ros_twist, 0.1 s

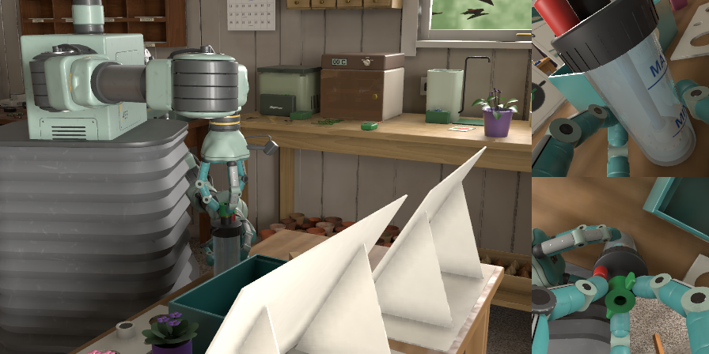R 330 -147 172, 0 0 -100, -54 -84 0, 26, tips 0 -21 146, 18 10 146, -18 10 147. L 355 -134 50, 23 -96 -15, -97 -24 2, 32, tips 0 58 146, 6 -4 148, -3 -4 147. Base. Camera 506 -1334 515, -8 97 -23, 100 8 0

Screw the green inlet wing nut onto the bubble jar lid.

right_twist: {linear: {x: 0.026, y: -0.008, z: 0.002}, angular: {x: 0.00, y: 0.00, z: 0.00}}
right_gripper: {position: 0.038}
right_thumb: {thumb_x: 0.000, thumb_y: -0.056, thumb_z: 0.000}
right_index: {index_x: 0.051, index_y: 0.028, index_z: 0.000}
right_middle: {middle_x: -0.052, middle_y: 0.030, middle_z: 0.000}
left_twist: {linear: {x: 0.000, y: 0.000, z: 0.000}, angular: {x: 0.00, y: 0.00, z: 0.00}}
left_gripper: {position: 0.041}
left_thumb: {thumb_x: 0.000, thumb_y: 0.000, thumb_z: 0.000}
left_index: {index_x: 0.000, index_y: 0.000, index_z: 0.000}
left_middle: {middle_x: 0.000, middle_y: 0.000, middle_z: 0.000}
cmd_vel: {linear: {x: 0.000, y: 0.000}, angular: {z: 0.00}}
